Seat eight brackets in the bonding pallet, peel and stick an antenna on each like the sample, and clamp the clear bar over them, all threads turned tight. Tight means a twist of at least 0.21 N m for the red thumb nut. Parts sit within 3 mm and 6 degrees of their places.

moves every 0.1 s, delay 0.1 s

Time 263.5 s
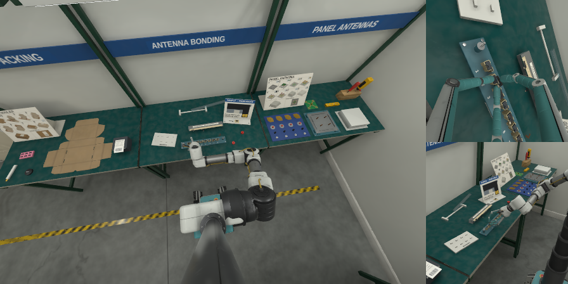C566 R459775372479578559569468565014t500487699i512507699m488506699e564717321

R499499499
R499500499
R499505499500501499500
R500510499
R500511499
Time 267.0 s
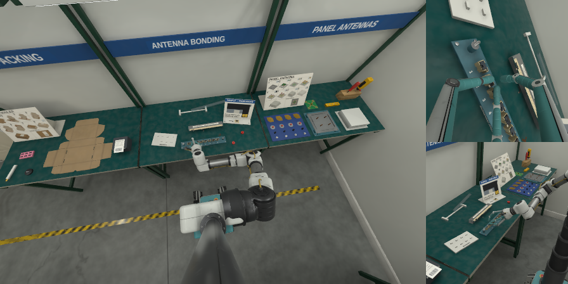C566 R460774376474565571570462560015t500487699i512507699m487507700e568719318

R494501562504493502500e499483516
R495508552503494502500
R496513537502495501500
R498511521
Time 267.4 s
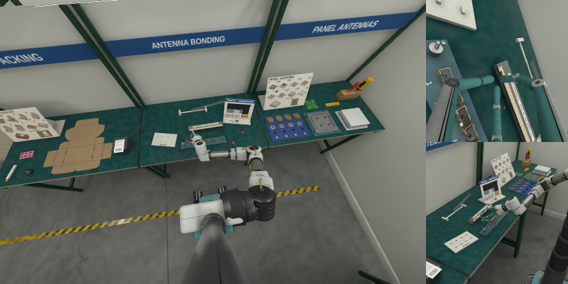C566 R458774395468562571566461564015t500487699i512507699m487507700e567714323

R499506509501498500500
hold
R499500500
hold
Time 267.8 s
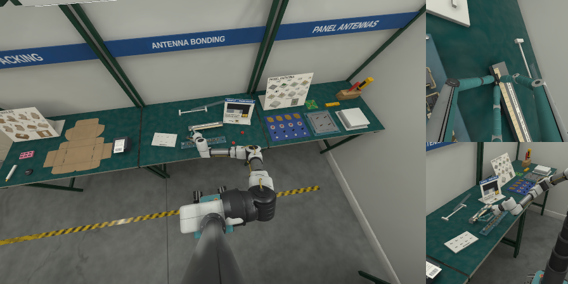C566 R457777400466562571565460565015t500487699i512507699m487507700e566714323

hold
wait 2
R499503500
R499507500
R499509501500501501500
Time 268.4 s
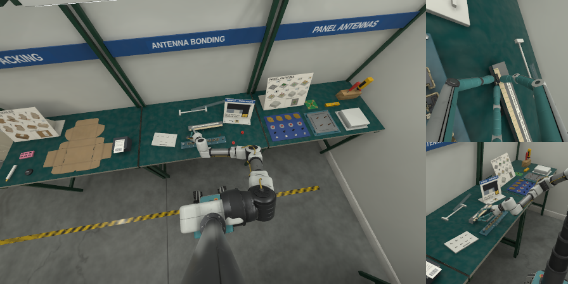C566 R457778401466561571565460565015t500487699i512507699m487507700e566714323

R498509501
R498506502
R497504502
R496502502
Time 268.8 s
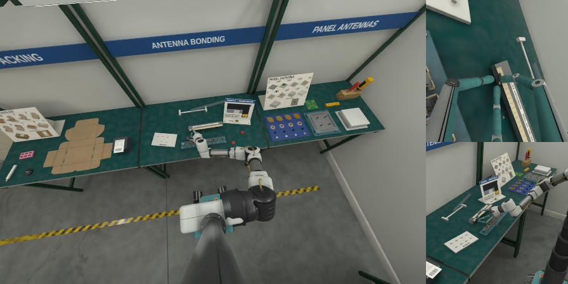C566 R457781401466561571565461565015t500487699i512507699m487507700e565715322

R496501502
hold
hold
hold
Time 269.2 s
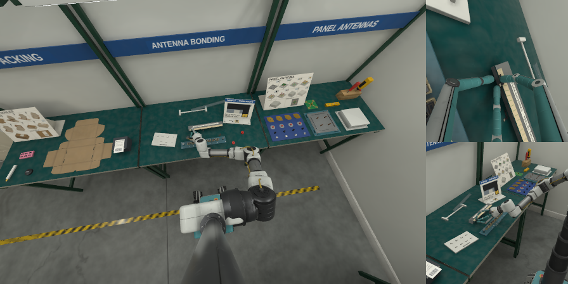C566 R456782402466561571565461565015t500487699i512507699m487507700e564716322

hold
R499497501494500496500e496486512
R498496502487499492500
R497494504483499490500
R496496502482499490500
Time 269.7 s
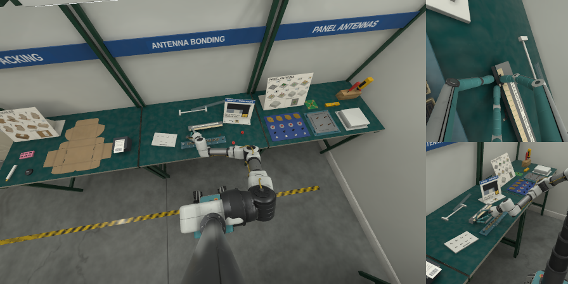C566 R456781403468565569564462566015t500487699i512507699m487507700e562713325

R497495501483500491500
R497495501484500492500
R497495501486500493500
R497496501487500494500e484480514
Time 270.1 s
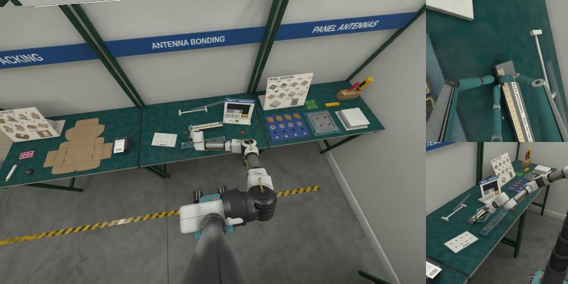C566 R455781403474580555561469573015t500487699i512507699m487507700e557705331

R497497501490500495500i500499500e486483511
R497497500492500497500
R498498499495500498500i500498500
Rm501500499
